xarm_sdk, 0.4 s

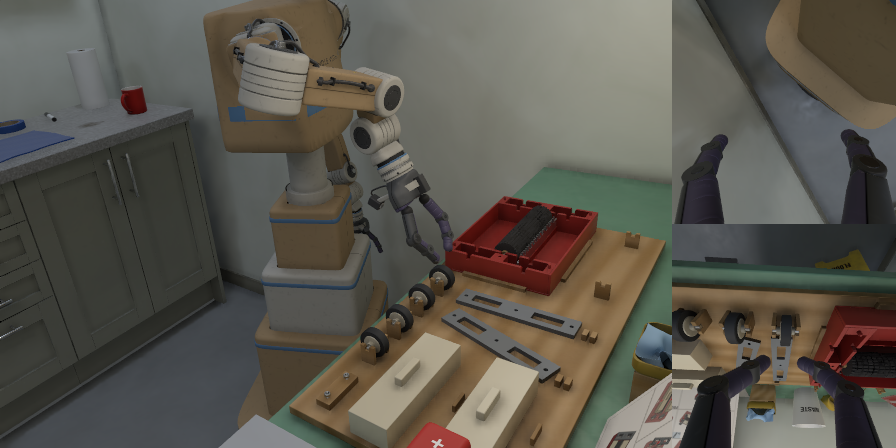R 370 -433 921, 47 -21 -86, 40 92 0, 30, tips 0 -24 146, 0 23 147. L 47 332 463, 9 0 -100, -76 -65 -7, 126, tips 0 75 146, 0 -74 147. Base. Camera 438 -1322 1409, -25 87 -43, 97 23 -9
right.set_servo_cartesian([369.7, -432.8, 921.3, -180.0, 31.0, 156.3])
right.set_gripper_position(202)
right.move_thumb(0.0, -23.7, 145.9)
right.move_index(0.0, 23.0, 146.9)
left.set_servo_cartesian([46.7, 332.4, 463.3, -176.3, -3.2, -49.8])
left.set_gripper_position(850)
left.move_thumb(0.0, 74.5, 146.0)
left.move_index(0.0, -74.0, 146.6)
base.move(0.0, 0.0, 0.0)

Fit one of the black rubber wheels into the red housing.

right.set_servo_cartesian([369.8, -430.0, 896.0, -180.0, 30.9, 155.7])
right.set_gripper_position(205)
right.move_thumb(0.0, -23.8, 145.9)
right.move_index(0.0, 23.4, 146.1)
left.set_servo_cartesian([46.6, 332.4, 463.3, -176.2, -3.2, -49.8])
left.move_thumb(0.0, 74.6, 146.0)
left.move_index(0.0, -74.1, 146.5)
base.move(0.0, 0.2, 0.0)
